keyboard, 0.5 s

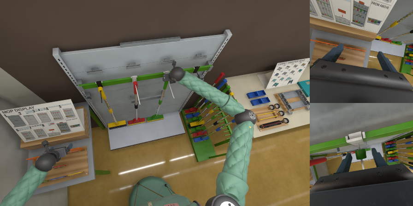R 187 959 640, -10 90 42, 97 0 24, 60. L -499 1065 148, -12 86 49, 97 0 24, 102. Base. Camera 1355, 8 91 41, 100 -9 0

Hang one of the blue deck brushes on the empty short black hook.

R> d84 r31 s35
